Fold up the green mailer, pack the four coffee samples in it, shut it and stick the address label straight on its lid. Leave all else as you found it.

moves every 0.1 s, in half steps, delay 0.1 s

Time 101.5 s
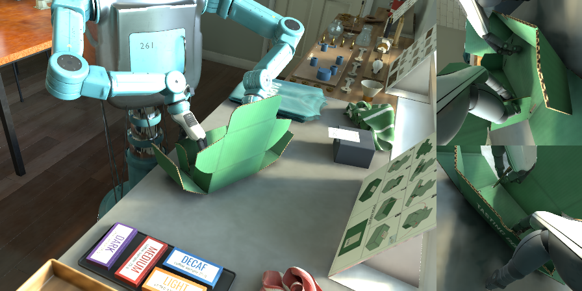C533 R492669488493600507569510429095t515495625i521599625m505611623e414604469 L536661481539585466574493567000t518462624i521450626m504450625e568598573

R495526498m499501502 L517484464534492502500
Rm499498503 L520486465533496510500
Rm499496503 L523492469527500517500t503478490i498520490m500503498
Rm499494503 L517496477518502515500t501490497i499508497m500501500
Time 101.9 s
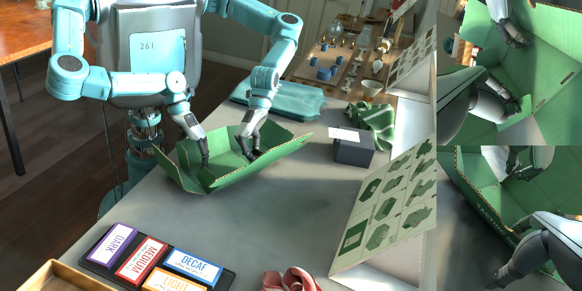C533 R492669488493600506570509429094t515495625i521599625m505610624e414604469 L539659476535592486572482567000t519462624i521450626m504450625e564593563

Rm499492503 Lt499500500i500499500m500499500
Rm499491503 Lt500501500
Rm499489503 Lt500501500i500498500m500498500
Rm499488503 Lt500502500i500498500m500498500
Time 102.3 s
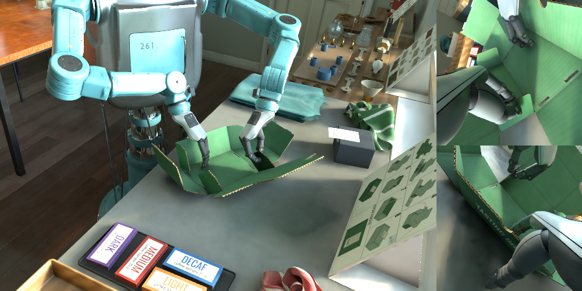C533 R493669487493600506570509429093t515495625i521599625m504608624e414604469 L540658474531595490574483565001t518464624i521447626m504449625e561593559

Rm499486503 Lt500504500i500495500m500495500
Rm499485503 Lt498510500i500487500m500489500
Rm499484503 Lt498508500i500490500m500489500
Rm499482503 Lt498505500
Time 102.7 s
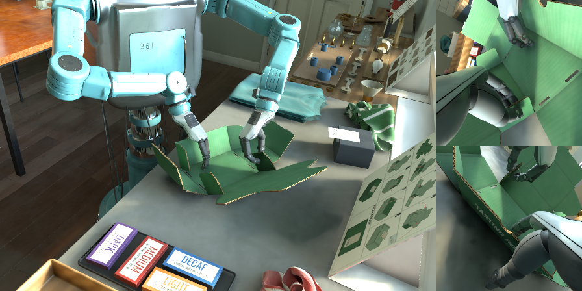C533 R493669487493600506570509429093t515495625i521599625m504607624e414604469 L540658474531595490574483565015t517470624i521439626m504441625e561593559

Rm499481503
Rm499480503 Lt499500500
Rm499479503 Lt499500500
Rm499478503
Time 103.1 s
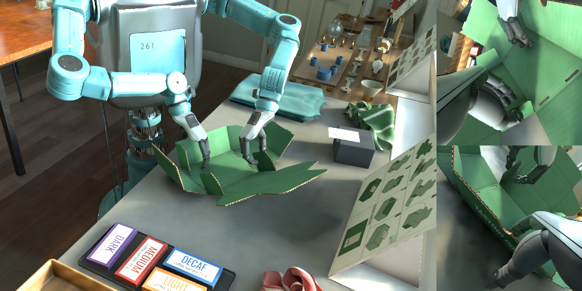C533 R493669487493600506570509429092t515495625i521599625m504605624e414603469 L540658474531595490574483565022t516474624i521436626m504436625e561593559

Rm499477503
Rm500478502
L500498500
L495466506
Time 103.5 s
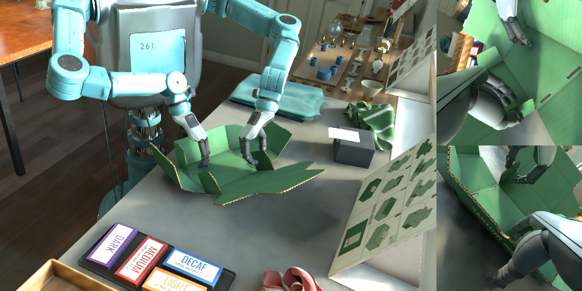C533 R493669487493600506570509429087t515495625i521599625m504594625e414603469 L540658474531595490574483565022t515474624i521436626m504436625e561593559

Rm500490502 L487426514500498500500t500503500i500497499m500497500e518454513
Rm500495502 L488426532496482505500t500505500i500495499m500495500
Rm500499502 L492452551492462512500t500504500i500495500
Rm500503502 L496470562491450516500t500501500
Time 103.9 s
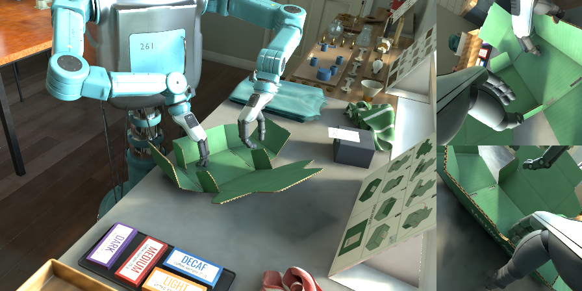C533 R492669487493599507570510429083t515495625i521599625m504586625e414604469 L537646479530595491568486572029t515477624i521433625m504432625e565586563

Ri501500500m500506502 L495474564490448517500t500498500
Rm500509502 L493482565490448517500
Ri501499501m500511503 L494490567491448516500
Rm500513502 L495502568491448516500
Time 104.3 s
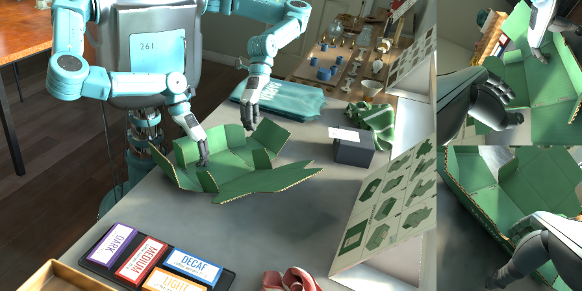C533 R492669487492599507569511429084t515495625i521600625m504587625e414604469 L536641494522597493537499593030t515476624i521431626m504431625e572585578

Ri501498501m500515502 L496512566490448517500
Ri500497501m500517502 L495520564490448517500
Rm500519501 L496528562491448516500
Rm500521501 L497532560491448516500
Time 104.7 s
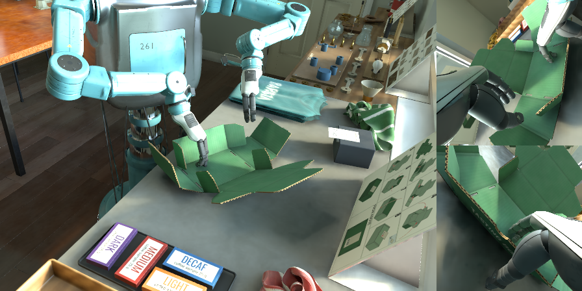C533 R492669488492599507569511429085t515495625i521600626m504588625e414604469 L534643509513599491499509600030t515476624i521431626m504431625e575590592

Ri500496500m500523500 L498532558491450516500e497528536
Rm500524500 L498522539493466510500
Rm500526499
Rm500527498
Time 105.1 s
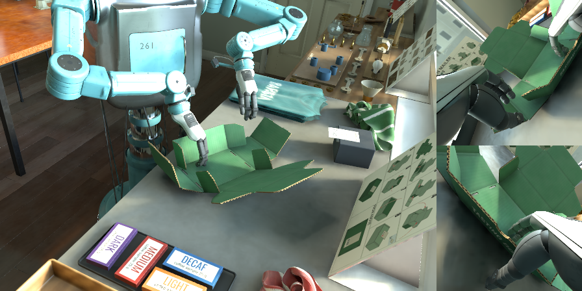C533 R492669488492599507569511429085t515495625i521598625m504590625e414604469 L533648519508599488469514594030t515476624i521431626m504431625e574596599

Rm500529498
Rm501530497
Rm501530497
Rm501530497 L504504495
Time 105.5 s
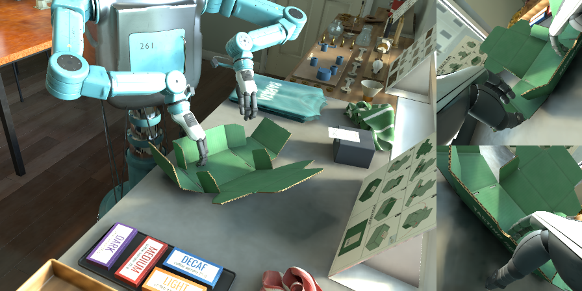C533 R492669488492599507569511429088t515495625i521598625m504598624e414604469 L533648519508599488469513594030t515476624i521431626m504431625e574596599

Rm500525497 L505506494
Ri500501500
Ri500502500m500515498
Rm500508499
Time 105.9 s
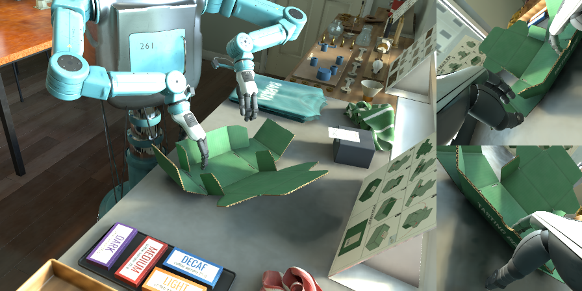C533 R492669488493600507569510429096t515495625i521598625m505613623e414604469 L534649518508599489469513594030t515476624i521431626m504431625e574596599

Rm500496502
Ri500503500m500484504
Rm499485504 Lt499505501i499494501m500505498
Ri501504499m499482503 Lt500516502i498482502m501517485
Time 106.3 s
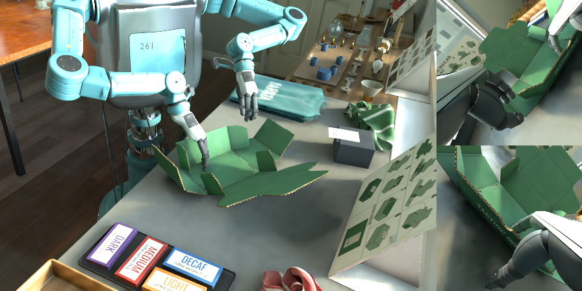C533 R492669488494600507570510429096t515495625i521596626m505616623e414604469 L534649518508599489469513594030t515476624i521430626m504431625e574596599

Rm500480502 Lt500528500i496472500m501525467
Ri501506498m500477501 Lt500530498i495474498m502519456
Ri501507498m500477501 Lt500522497i496481496m501507467
Ri501508499m500481501 Lm501502485
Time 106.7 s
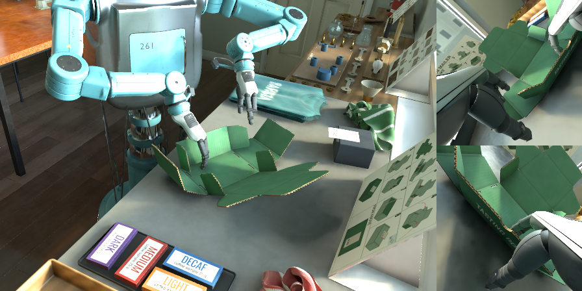C533 R492669488493600507570510429087t515495625i521596626m504598624e414604469 L534649518508599489469513594066t515508624i516398625m506457580e574596599

Ri501508499m500488501 Lm500500495
Lm500500497
Ri501506498m500508501 L502502496500498500500t500493501i500503501
Ri501506498m500511501 L501504498t500487501i500509501
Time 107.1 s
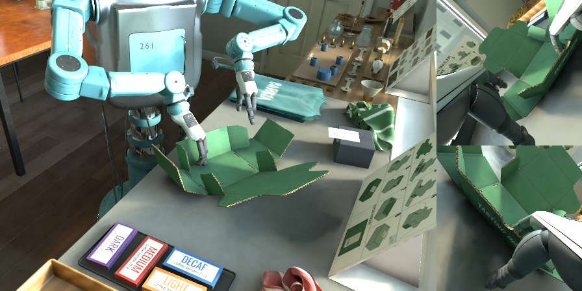C533 R492669488493599508570510429083t515495625i521598626m504587625e413604469 L534649518508599488469514594069t515510624i515395624m506456574e574596599

Rm500513500 L498506499499498502500t500486500i500512501
Rm500515500 L500506500t500488495i500511500
Rm500516500 L500506500502498501500t500489489i500512491
Rm500516500 L500508500502496501500t500488484i500513485
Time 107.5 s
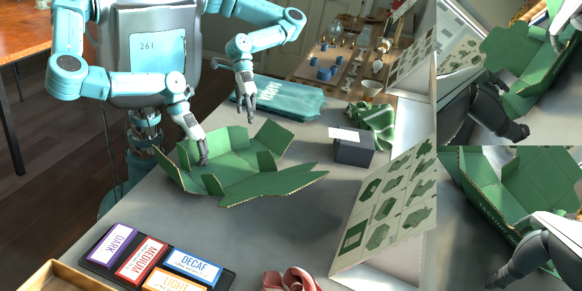C533 R492669488493599508569511429088t515495625i522603624m504592624e414604469 L533649519508599488467513594043t516492620i515412624m506456574e574597599

Ri501500500m500517501 L497508501500496500500t501491487i501511484
Ri500498500m499516501 L497506501t501489492i501509490
Ri500497501m499516502 L500506500500498500500i501505498
R494524499i499496501m499517502 L500506500t500498499i500502499
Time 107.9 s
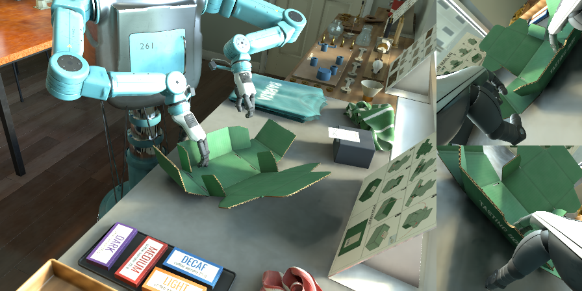C533 R492669488492599507569511429090t515495625i522604624m504595623e414604469 L532650520508599488466514593025t517481607i516425608m506456574e574598598

Ri499495502 L500506500500496500500t500500499i500503500
Rm499518501 L500506500t500499500i500505499
L498506499502498501500t500497500
Ri500499500m499519500 L497506501502498501500
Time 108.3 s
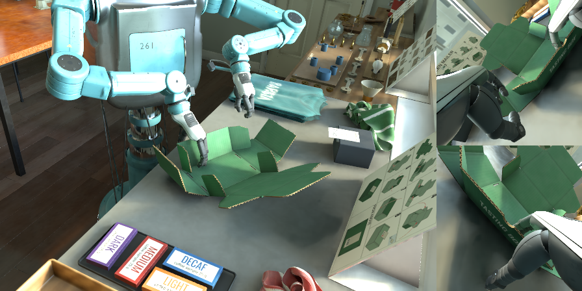C533 R492669488492599507569511429088t515495625i521599626m504596625e414604469 L532651520508599488464514592021t517479606i517429608m506456574e573599598

L500506500500498500500t500499499i500502499
Rm499520500 L500508500500498500500t501496499i501505498m500500498
L498508499500496500500t500501500i500501500m500500501
L498506499t500498500i500503500m500500499
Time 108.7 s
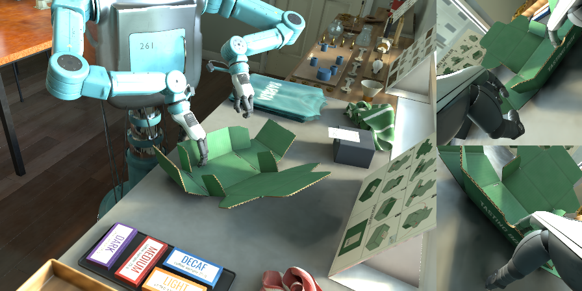C533 R492669488492599507569510429088t515495625i521599625m504596625e414604469 L531652521509599489462514591015t517475606i517433607m506456573e573600597

Rm500520499 L500506500t500501501i500497501m500500501
Rm500521499 L501504498502498501500
hold
hold
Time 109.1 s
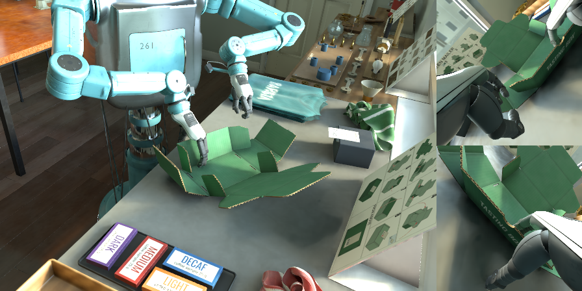C533 R492669488492599507569510429088t515495625i521599625m504596625e414604469 L531653521509599489461513591017t517476607i517431607m506456574e573601597

Rm500522498 L504506495498500499500
L506518492493498497500
L510528487486496492500
Rm499522498 L511534485485496489500
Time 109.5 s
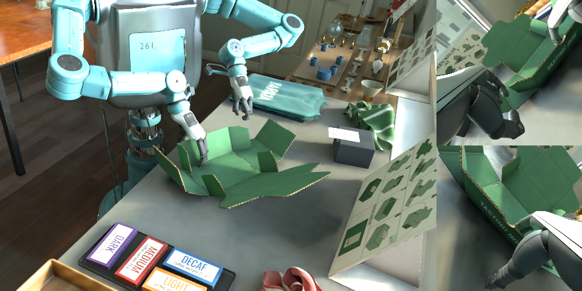C533 R492669488492599507569510429088t515495625i521599625m504597625e414604469 L531655521511598486460518590017t517476607i517430608m506456574e572602597

Rm499523498 L510534483485496489500
L504532477488496492500e490524484
L499528473491496496500
Rm500523497 L493514466496496498500
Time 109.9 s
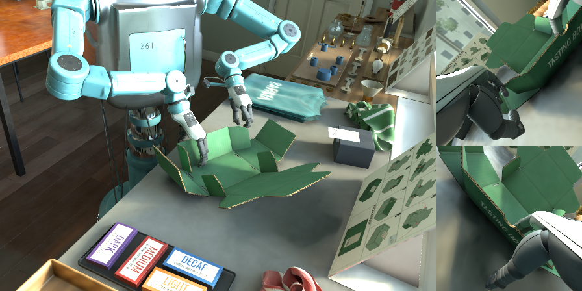C533 R492669489492599507569510429088t515495625i521599625m504597625e414604469 L533661517518595476459529586017t517476607i517430608m506456574e570608596

L487502466499496502500
Rm500523497 L482498468
L479500473500498500500
Rm499515499 L486502483
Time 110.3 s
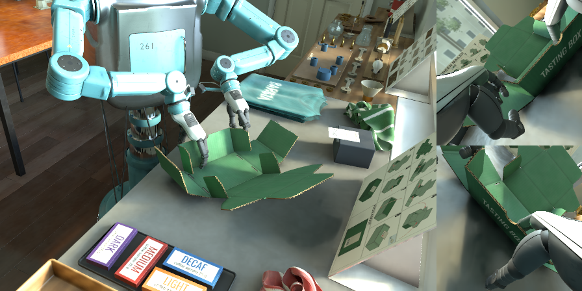C533 R492669488492599507569510429094t515495625i521599625m504608623e414604469 L529662510518595475456530585017t517476607i517430608m506456574e567612587

Rm499510500 Li499500500
Rm499504501
Rm500501502
Ri500498501m500498503
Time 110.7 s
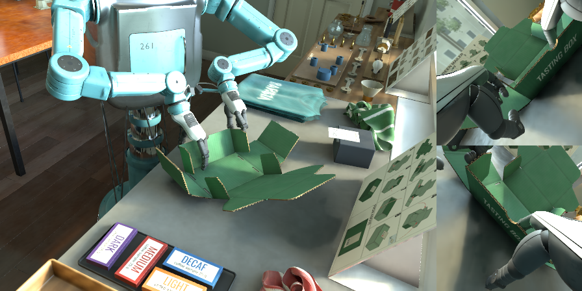C533 R492669488493600506569509429096t515495625i521600625m504612624e414604469 L528662509519595475456530585017t517476607i517430608m506456574e566613586

Ri500497500m500496503
Rm500493503 L501502498
Ri500498500m500491503
Rm500490503
Rm500488504
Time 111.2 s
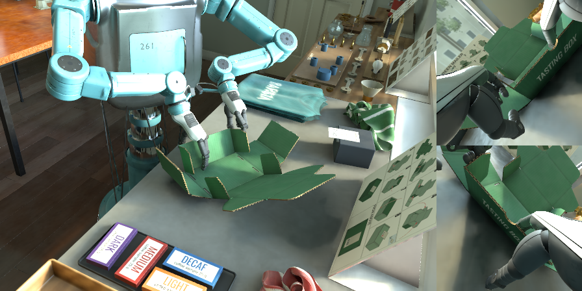C533 R492669487493600506570509429093t515495625i521597625m504609624e414604469 L528662509519595475456530585017t517476607i517430608m506456574e566613586

Ri500501500m499486504
Rm499484504
Rm499483503 L487502490
Rm500481503 L466502478t500499500
Rm500480502 L456504471501508498500t501495500i501505500e480510453
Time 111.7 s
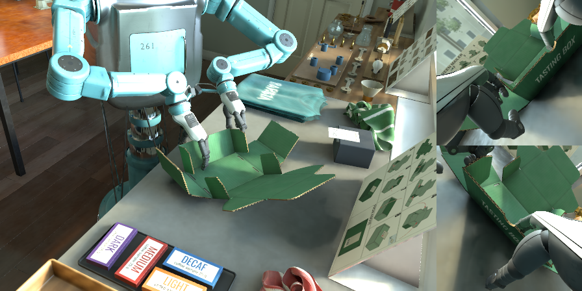C533 R493669487493600506570509429093t515495625i521598625m504608625e414604469 L526662508519595475456530585017t517476607i517430608m506456574e566614585

Rm500479502 L456504471504518495500
Rm500478502 L461502475505522494500t500496500i500505500
Rm500479502 L467502481504520495500t500499500i501505500
Rm500481502 L475504487503518497500t499501499i500502499
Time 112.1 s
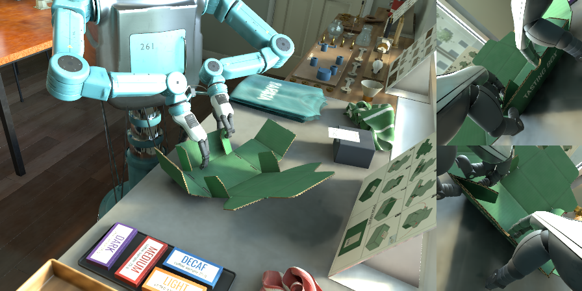C533 R493669487493600506569509429089t515495625i521598625m504600624e414604469 L516662502519595476469529591011t517472607i517435608m506456574e562615575

L484504493502514496500t500498498i501504498m500500498
L488504497501508498500t500496498m500500497
L494502499t500498499i500501499m500500497
Rm501492503 L497502501t501497500i500502500m500500497
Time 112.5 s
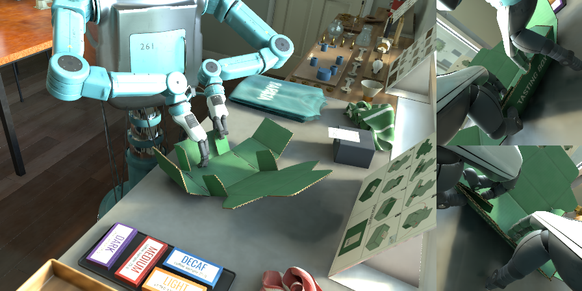C533 R493669487493599507569510429085t515495625i521599625m504590625e414604469 L514663501519595475476529593008t517471605i518438606m506456571e561615574

Rm501495503 Lt501497500i500503500m500500497
Rm501497503 Lm500500497
Rm501500502 Lt500497499
Rm501501502 Lt500499500i500501500
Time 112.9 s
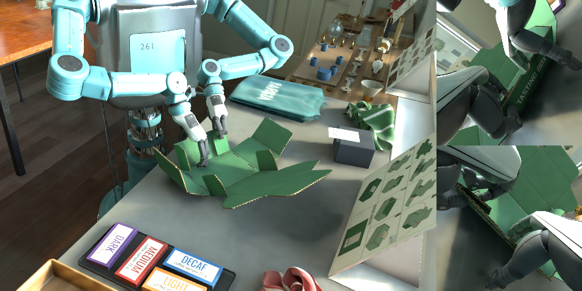C533 R492669487492599507569510429084t515495625i521598625m504590625e414604469 L513663502518595475476529593005t518469606i518440607m506456568e561615575

Rm501503502 L503500497t500501500i500499500m500500502
Rm500505502 L506498496t500503501i500498500m500500502
Rm500506502 L511498496500498500500t500503500i500497500
Rm500507502 L515498500499492502500t499503500i499497500
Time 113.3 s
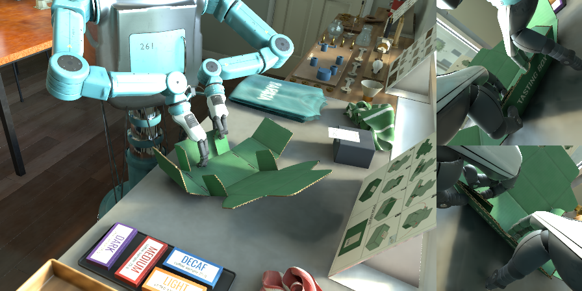C533 R492669487492599507569510429085t515495625i521599625m504592625e414604469 L514663501519595475475529592009t518471606i518438607m506456569e561614575

Rm501508502 L524500506498486504500t499504500i499496500
Rm501509502 L531500514496482505500t499506502i499494500m500500502e509498519
Rm501511502 L539500520496482505500t499505501i499494500m500500503
Rm501512502 L543500526498486504500t499504499i499495500m500500504
